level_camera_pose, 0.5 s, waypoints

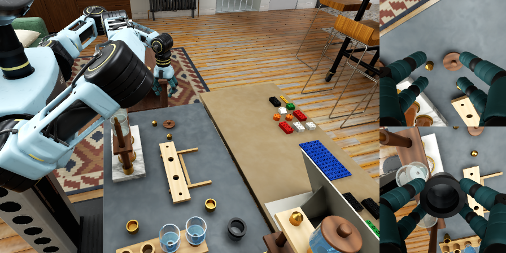R -197 436 688, 1 99 11, 100 -1 4, 39, tips 19 -28 130, 19 27 131, -19 27 131, -19 -27 131. L -101 581 887, 0 100 0, 98 0 -21, 38, tips 18 27 131, 19 -27 131, -19 -27 131, -19 28 131. Base. Camera 731, 1 67 75, 100 -2 0
R451609422501599511600499504039t500500500i500500500m500500500r500500500 L475645472500600500598500479038t500500500i500500500m500500500r500500500 B500500500

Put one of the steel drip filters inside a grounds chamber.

R436612422499599511599500510024t500506499i500491498m500490498r500510498 L475645472500600500598500479039
